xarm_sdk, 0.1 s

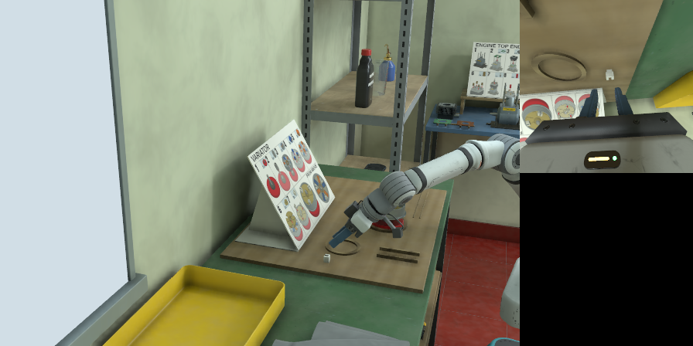R 552 575 78, 66 12 -74, -17 99 0, 31. Base. Camera -25 1949 799, 48 -81 -34, -86 -51 0
arm.set_servo_cartesian([552.0, 575.4, 78.0, 179.7, 42.0, -170.5])
arm.set_gripper_position(239)
base.move(0.0, 0.0, 0.0)

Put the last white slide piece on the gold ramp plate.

arm.set_servo_cartesian([564.3, 586.9, 50.3, 179.7, 44.5, -170.5])
